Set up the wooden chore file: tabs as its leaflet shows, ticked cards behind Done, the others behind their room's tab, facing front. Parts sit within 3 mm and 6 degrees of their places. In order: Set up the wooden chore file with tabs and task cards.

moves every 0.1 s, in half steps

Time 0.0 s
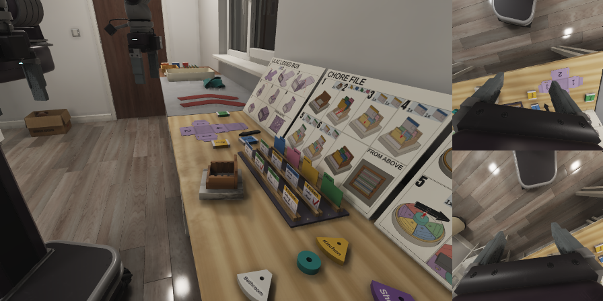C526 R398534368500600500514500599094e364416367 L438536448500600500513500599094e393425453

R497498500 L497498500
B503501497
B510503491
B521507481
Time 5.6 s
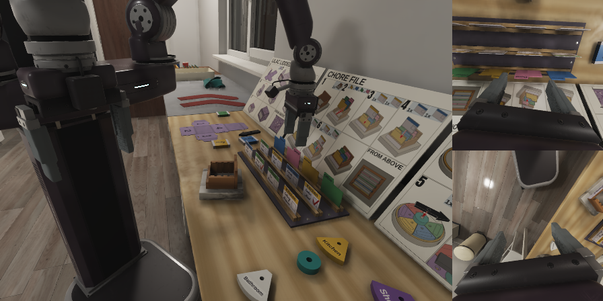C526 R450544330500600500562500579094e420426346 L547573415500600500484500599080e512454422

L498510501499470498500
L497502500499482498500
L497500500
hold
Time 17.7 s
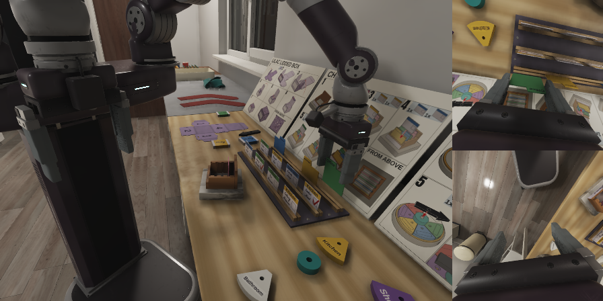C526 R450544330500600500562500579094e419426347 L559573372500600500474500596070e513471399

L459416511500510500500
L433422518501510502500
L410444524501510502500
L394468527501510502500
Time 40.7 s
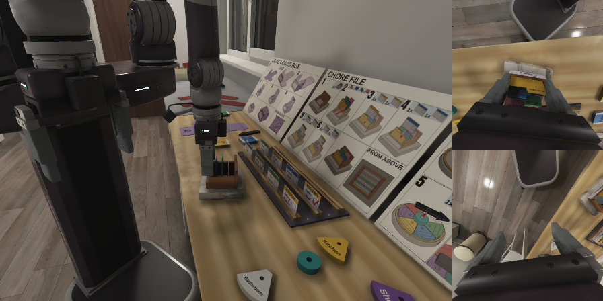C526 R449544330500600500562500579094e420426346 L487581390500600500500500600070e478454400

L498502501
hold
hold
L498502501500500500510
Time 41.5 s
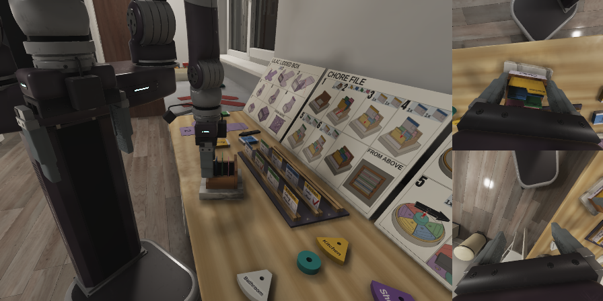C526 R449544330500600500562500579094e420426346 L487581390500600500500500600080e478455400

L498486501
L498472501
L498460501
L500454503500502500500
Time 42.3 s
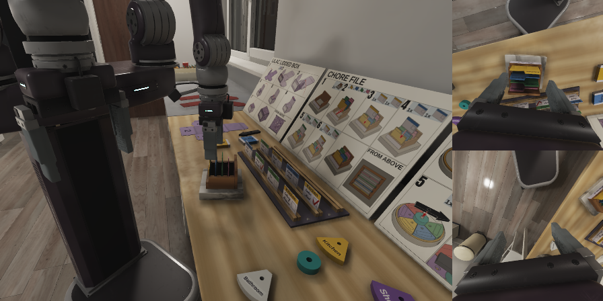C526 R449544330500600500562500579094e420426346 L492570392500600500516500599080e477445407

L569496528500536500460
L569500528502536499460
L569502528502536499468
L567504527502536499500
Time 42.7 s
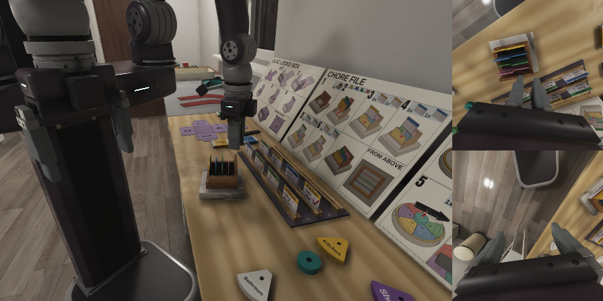C526 R449544330500600500562500579094e420426346 L507569398500600499541501591012e485447412

L562510526502536499500
L556514523502536499500
L545518519502536499500
L537522516502536499500
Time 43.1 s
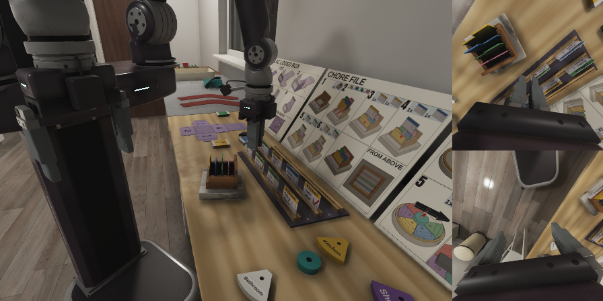C526 R450544330500600500562500579094e420426346 L519572402499600500563501578012e493451414

L526524512500536497500
L518524508500536497500
L510520505499534498500
L505516503500536500500
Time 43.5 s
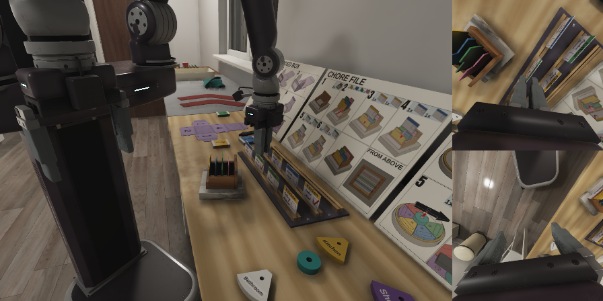C526 R449544330500600500562500579094e420425346 L523577404500600500581500559012e498455415

L501514502500536500500
L500510500502534499500
L500506500502534499500
L500504500499534498500
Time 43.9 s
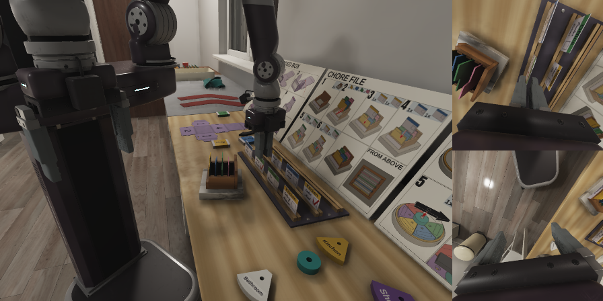C526 R449544330500600500562500579094e420425346 L523580404500600501593500537012e499458414

L498502501499522498500
hold
hold
L499500498
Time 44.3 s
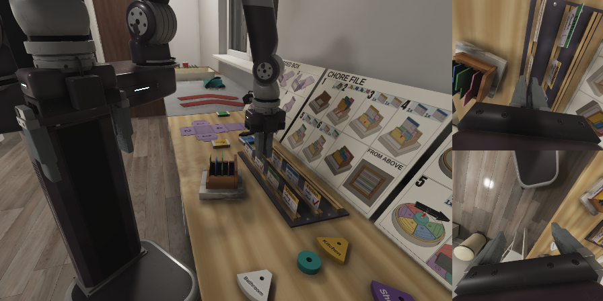C526 R449544330500600500562500579094e420425346 L524581404500600500596500527012e499458414

hold
hold
L498498501
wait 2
L498508501
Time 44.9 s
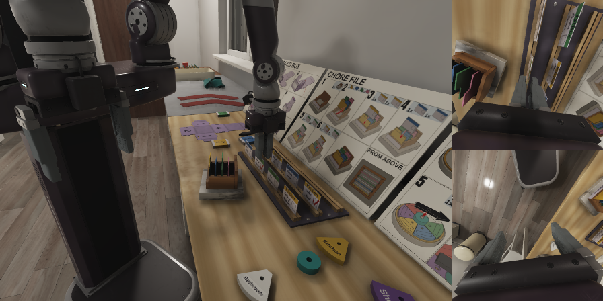C526 R449544330500600500562500579094e420425346 L524581404500600500596500528012e499458414

L497516503
L497516503
L498510501500500500500
hold
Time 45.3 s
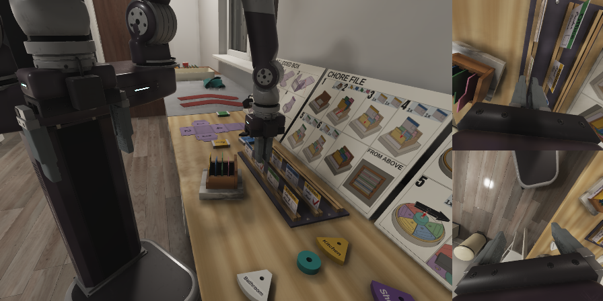C526 R450544330500600500562500579094e420425346 L524584404500600500596500527012e501461414

hold
L497498500500500500488
hold
hold
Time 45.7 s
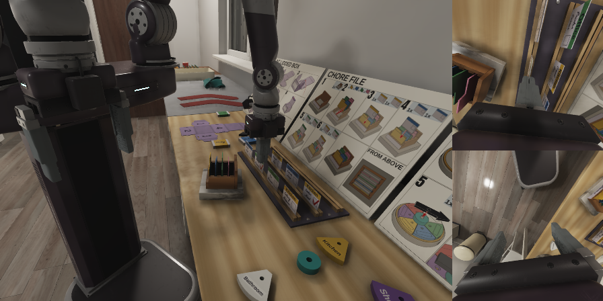C526 R449544330500600500562500579094e420425346 L523584404500600500596500528000e501461414

hold
hold
L500492500
L498484501
L498470501
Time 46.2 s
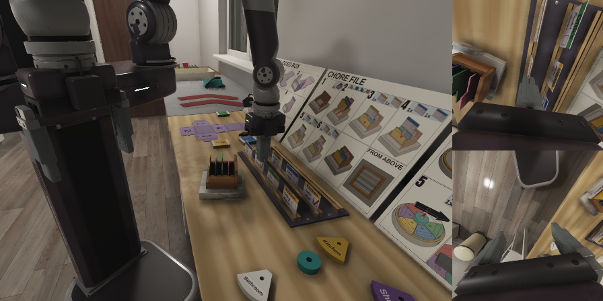C526 R450544330500600500562500579094e420425346 L523582404500600500596500527000e500460414

L497458500
L496446498500504500500
L493436495498508501500
L481424487500512503500
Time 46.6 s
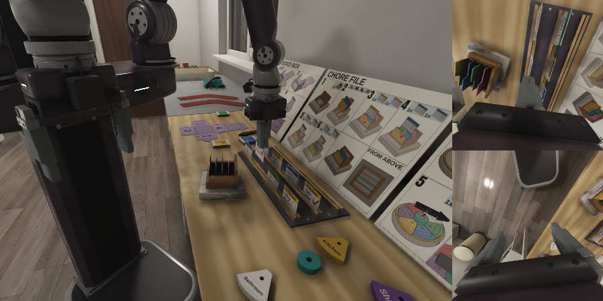C526 R449544330500600500562500579094e420426346 L523570404500600499597500524000e495451416

L468420475500514503500
L452438459500514503500
L442462447500514503500
L440484449501512504500
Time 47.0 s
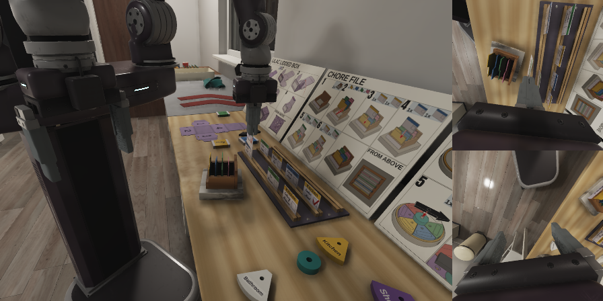C526 R449544330500600500562500579094e420426346 L513559395499600500599501514000e485442414

L447496453501510504500
L456502464498508504500
L465504472497508503500
L475504480
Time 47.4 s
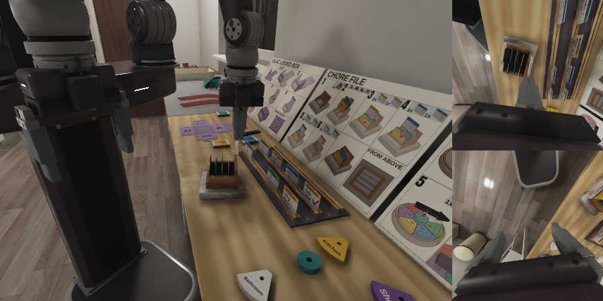C526 R449544330500600500562500579094e420426346 L505560387498600500600502508000e480441410

Re502500499 L480506486498504501500e491508492
L488506492e496506495
L493504495e499504496
Le502502496
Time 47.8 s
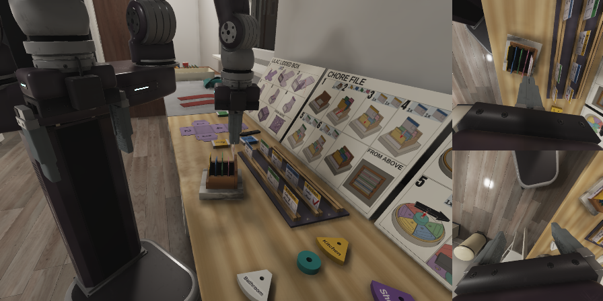C526 R449544330500600500562500579094e421425346 L503561386497600500600503507000e479442408

L497502500
L498500501
hold
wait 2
L498510501
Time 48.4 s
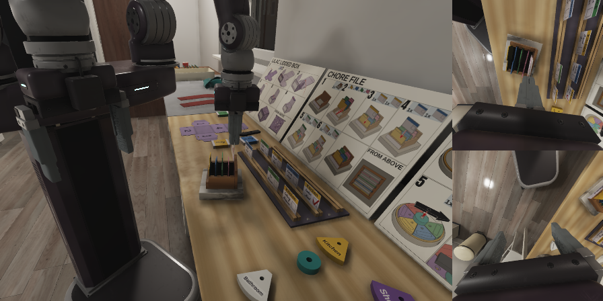C526 R449544330500600500562500579094e421425346 L503561386497600499600503507000e480442408

L499524498
L499536498
L498542501
L497540503
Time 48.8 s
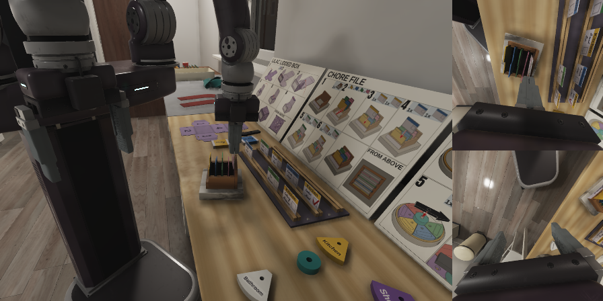C526 R449544330500600500562500579094e421425346 L503568385497600500600503507000e483447405

L498532501
L498520501
L498510501
hold
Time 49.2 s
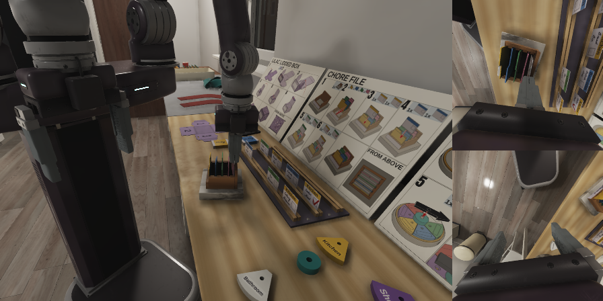C526 R449544330500600500562500579094e421425346 L503574386497600500600503507000e485451403

L498500501
hold
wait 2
L498498501500500500513
hold
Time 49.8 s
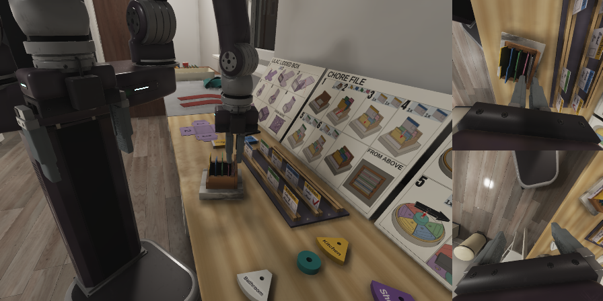C526 R449544330500600500562500579094e421425346 L503574386497600500600503507013e485451403

hold
hold
L497496500
L497488500
L507480496
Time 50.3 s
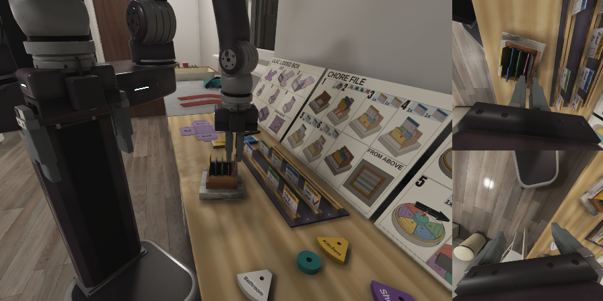C526 R449544330500600500562500579094e421425346 L503572385497600500600503507013e485450403

L523476490502498499500
L547480481502494499500
L571488469502490499500
L591494459499488498500
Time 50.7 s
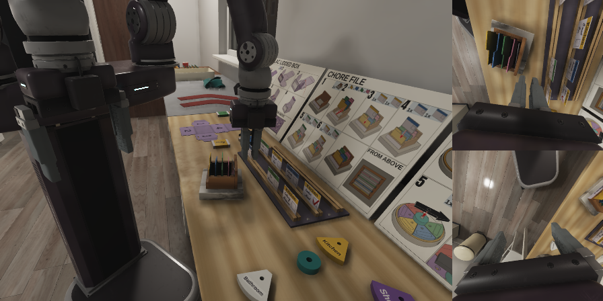C526 R449544330500600500562500579094e421425346 L514569380497600500599503512013e487450403

L601498455500488497500
L601500455500488497500
L601502455500488497500
L593508458499490496500
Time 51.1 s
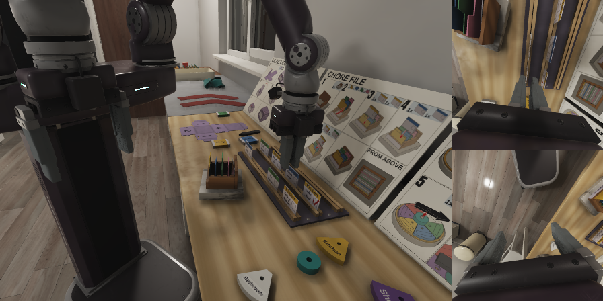C526 R449544330500600500562500579094e421425346 L536570371498600500598502521013e498459399

L581518465499490496500
L563528472499492496500
L544534481500494497500
L526532488500496497500
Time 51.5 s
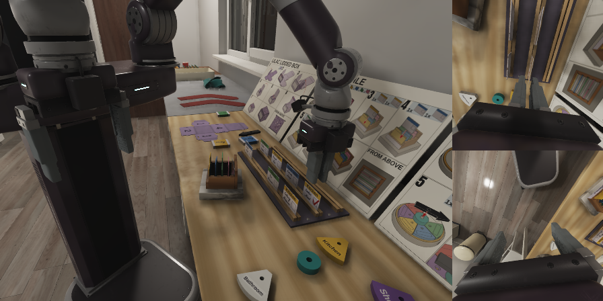C526 R450544330500600500562500579094e421425346 L548576365499600501597501526013e505470395

L513528494499496498500
L503520497
L500514500499498498500
L498508501
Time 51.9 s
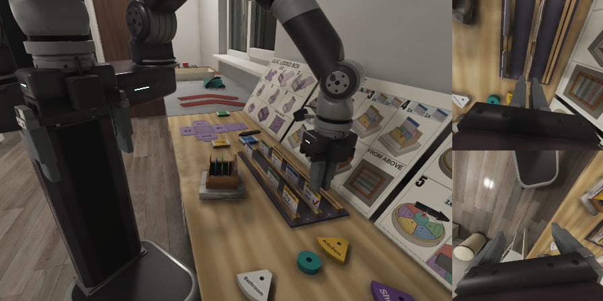C526 R449544330500600500562500579094e421425346 L549580365499600500596501527013e507475395

hold
L499500498
hold
hold
L498498501
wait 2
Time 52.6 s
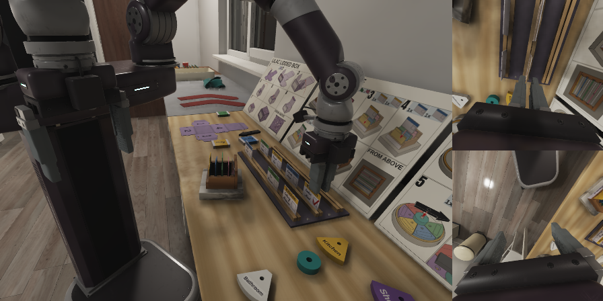C526 R449544330500600500562500579094e421425346 L549581365500600500596500527013e507476394

L497508503
L497518503
L497518503
L497510500
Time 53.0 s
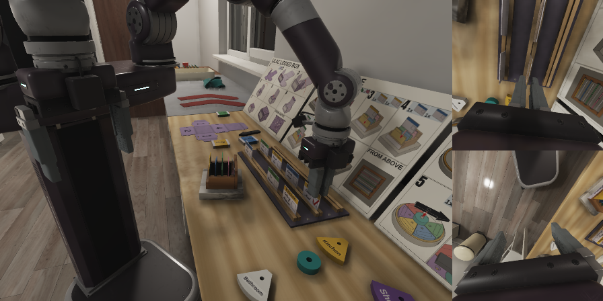C526 R449544330500600500562500579094e421425346 L549584365499600500596500527013e507478394

L499502498499500498500
hold
L498498501
L498498501500500500487
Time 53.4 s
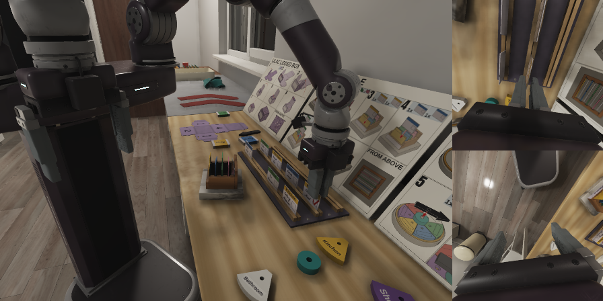C526 R449544330500600500562500579094e421425346 L549584365500600500596500527013e507478394

hold
hold
hold
hold
L500492500
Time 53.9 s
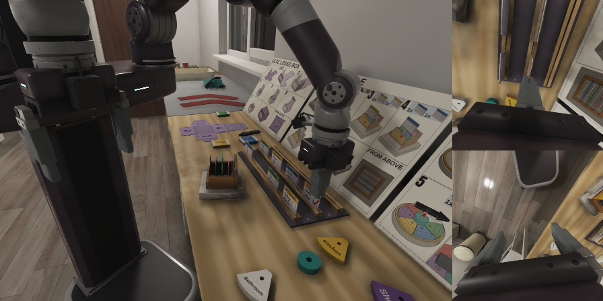C526 R449544330500600500562500579094e421425346 L549584365500600500596500527000e507479394

L500482500
L498468501
L497458503
L495446504502502499500
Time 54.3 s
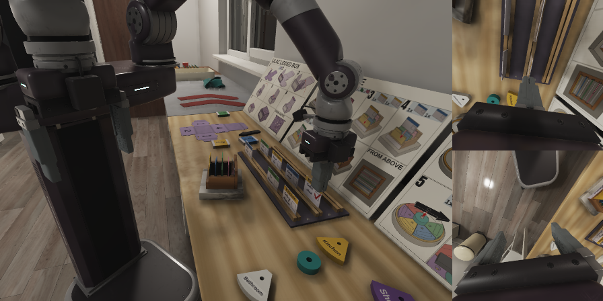C526 R449544330500600500562500579094e421425346 L549579365500600500596500527000e506474395

L490434506502506499500
L472424513502508499500
L452422520500508500500
L430438529500510500500
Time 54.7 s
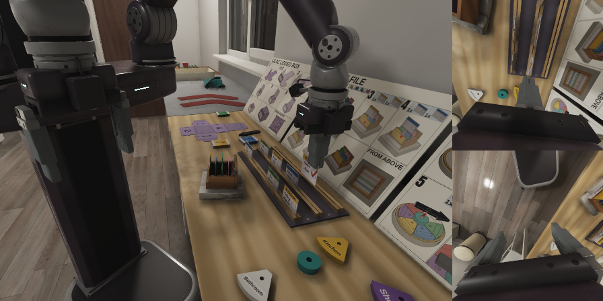C526 R450544330500600500562500579094e421425346 L544564367501600500597499523000e500460398

L413460537502510499500
L405482542502510499500
L402494542501510502500
L402500542501510502500
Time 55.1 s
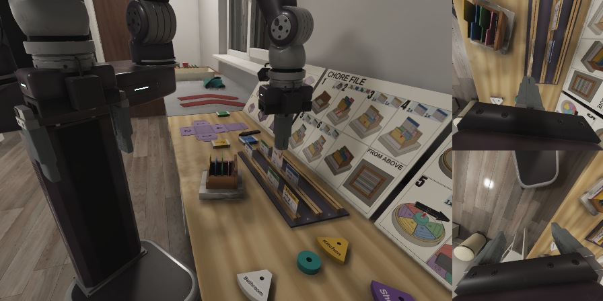C526 R449544330500600500562500579094e421425346 L526559375503600500599497516000e489448403

L408500540501508502500
Re502500499 L419500535501508502500e454480521
L431500530501508502500
L444502527501506502500
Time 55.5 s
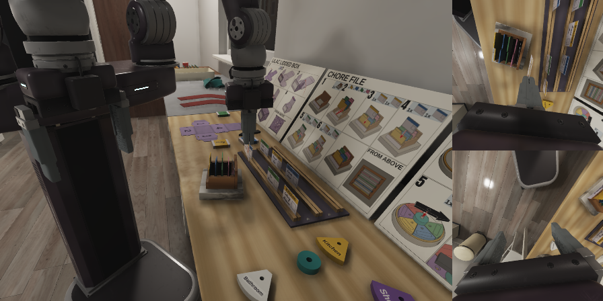C526 R449544330500600500562500579094e421425346 L509559382503600500599497510000e479443407

L456504519500504500500
L468506515
L475506511501502502500
L485506507
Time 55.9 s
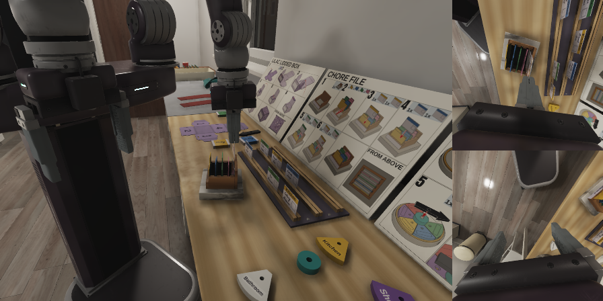C526 R449544330500600500562500579094e421425346 L502560385503600500600497508000e476441409

L491506505
hold
hold
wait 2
L498500501
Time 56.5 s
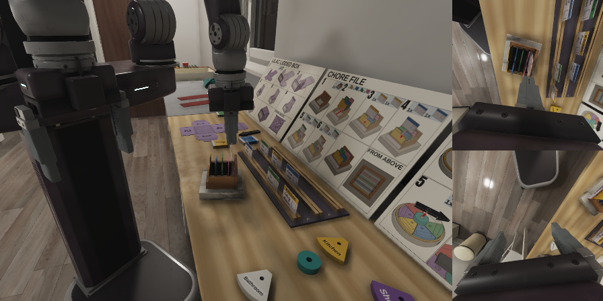C526 R449544330500600500562500579094e421425346 L501561386503600500600497508000e476442408

hold
hold
hold
L499510498
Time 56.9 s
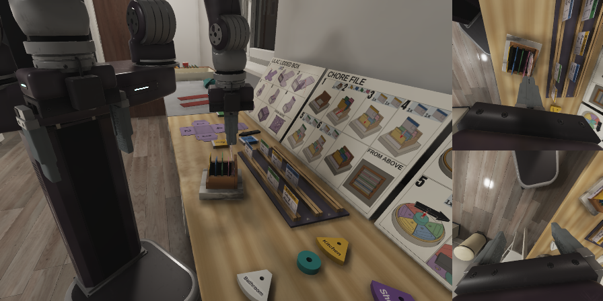C526 R449544330500600500562500579094e421425346 L501562386503600500600497508000e476442408

L499524498
L498536501
L498540501499502498500
L498536501
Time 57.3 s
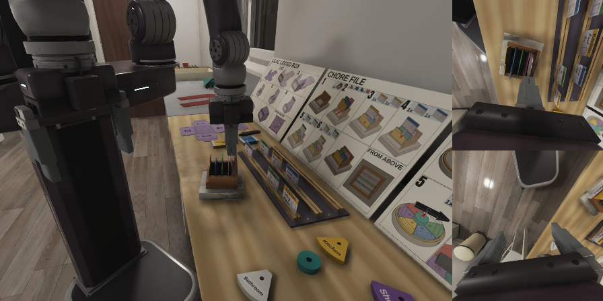C526 R449544330500600500562500579094e421425346 L501569385503600500600497507000e479447405

L498530501
L498520501
L498512501
hold
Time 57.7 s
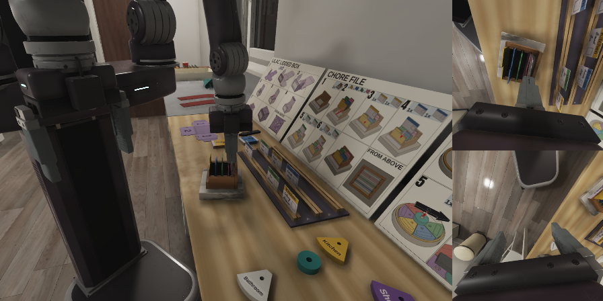C526 R449544330500600500562500579094e421425346 L501574385503600500600497507000e481451403

hold
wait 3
L497500500
hold
hold
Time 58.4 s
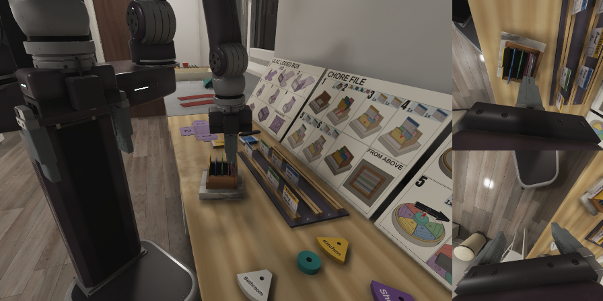C526 R449544330500600500562500579094e421425346 L501574385503600500600497507000e481451403

L497498503500500500513
hold
L498498501
hold
L498496501
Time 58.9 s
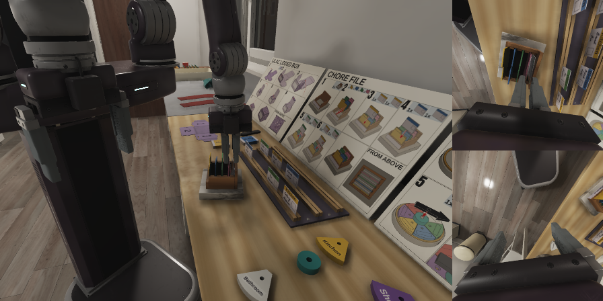C526 R449544330500600500562500579094e421425346 L501574385503600500600497507013e481451403

L498490501
L500484500500498500500
L511480501500496500500
L527480498500494500500
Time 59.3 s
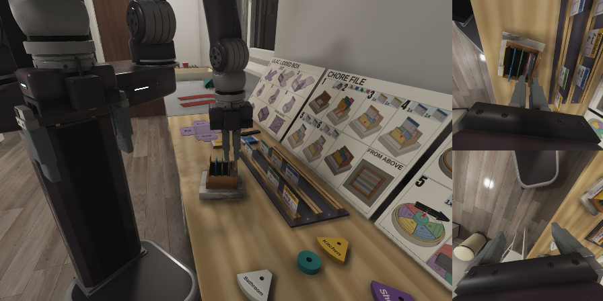C526 R449544330500600500562500579094e421425346 L502571385503600500600497508013e481449404

L554486496500490503500
L574494494500488503500
L584502494501486502500
L583510492500486500500
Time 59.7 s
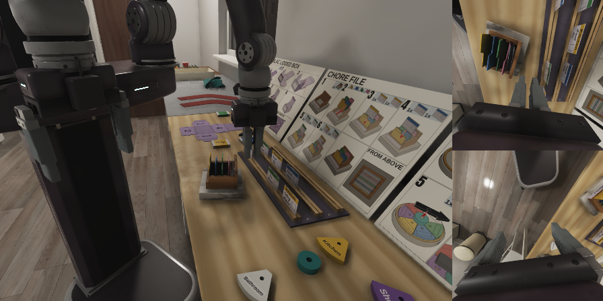C526 R449544330500600500562500579094e421425346 L516570384501600500599499516013e488451405

L570518493500486500500
L553526494500488500500
L533530498499492498500
L520530499499494498500
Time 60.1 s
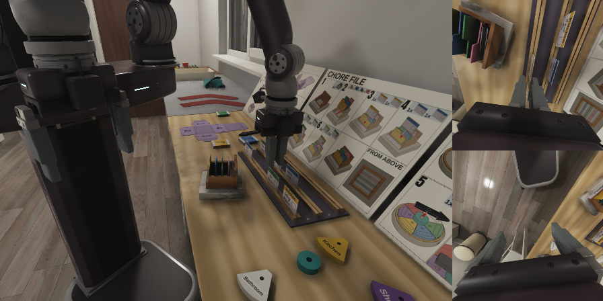C526 R450544330500600500562500579094e421425346 L528575383500600500597500524013e496458404

L510526499499496498500
L503520500500496500500
L500512500
L498508501
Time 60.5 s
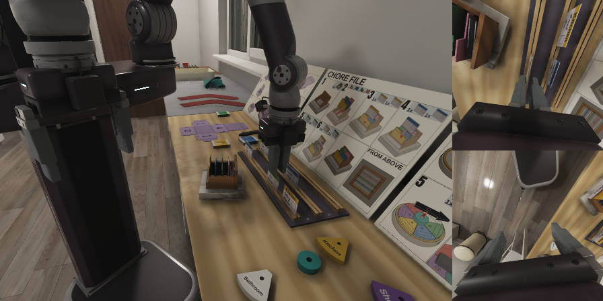C526 R449544330500600500562500579094e421425346 L530580383500600500596500527013e499462403

L498504501
hold
hold
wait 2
L498510501500498500500
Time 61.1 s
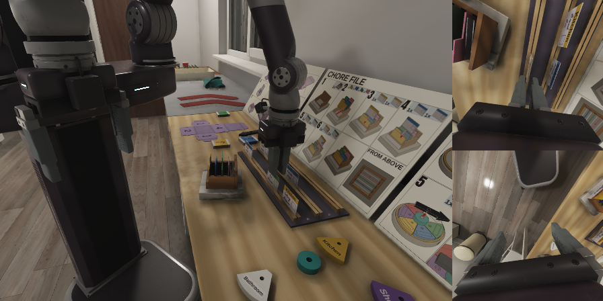C526 R449544330500600500562500579094e421425346 L530581383500600500596500527013e499463403

L498518501
L497518500
L499510498
L498504501
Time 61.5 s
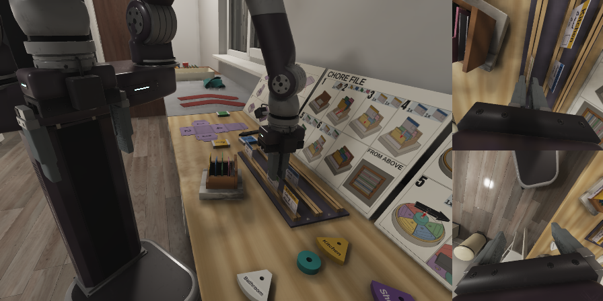C526 R450544330500600500562500579094e421425346 L530584382500600500596500528013e500466402

hold
hold
L497498500499500498487
hold
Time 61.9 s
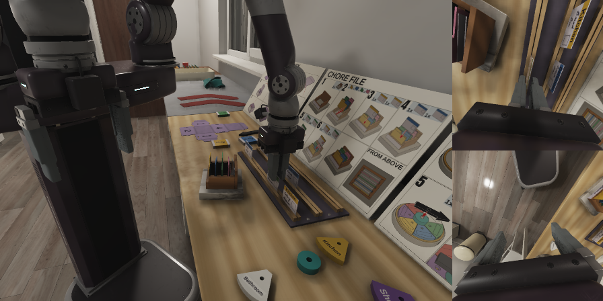C526 R449544330500600500562500579094e421425346 L530584383500600500596500528011e500466402

hold
hold
L500496500
L500490500
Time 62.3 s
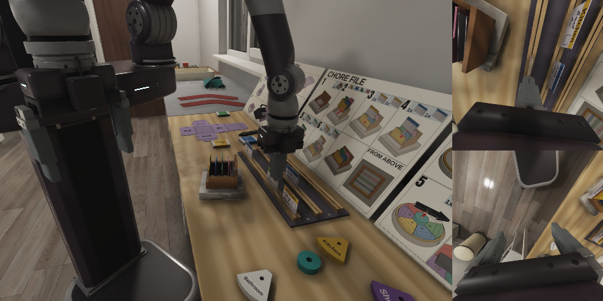C526 R449544330500600500562500579094e421425346 L529584382500600500596500528000e500466402

L498484501
L498470501
L498458501
L496444501501506502500
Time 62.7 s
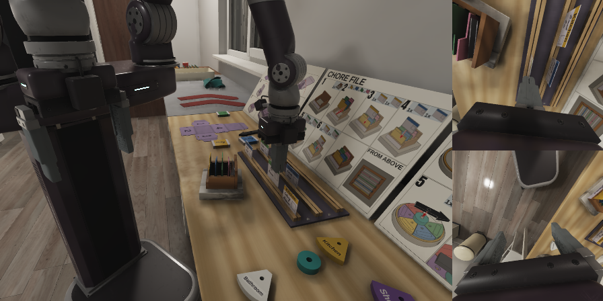C526 R449544330500600500562500579094e421425346 L529577383500600500596500527000e498461403

L489434502501514502500
L470424505501520502500
L450420506500522503500
L426438506500524503500
